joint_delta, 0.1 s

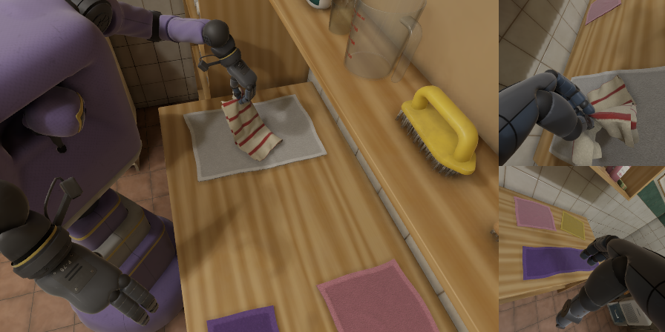R joints 97 41 -81 109 -118 86 -113, 527 -166 335, 0 0 -100, 100 0 0, 83, tips 17 -11 104, 26 92 107, 7 92 107. L joints -21 51 29 127 50 -77 12, 353 456 155, -6 4 -100, -100 0 6, 0, tips 16 -26 105, 26 -39 106, 7 -39 106. Torso joints 407. Camera 760 -191 821, -31 52 -80, 86 51 0

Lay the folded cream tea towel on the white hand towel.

L483513470476515461507500t505462480i500522483m500512492
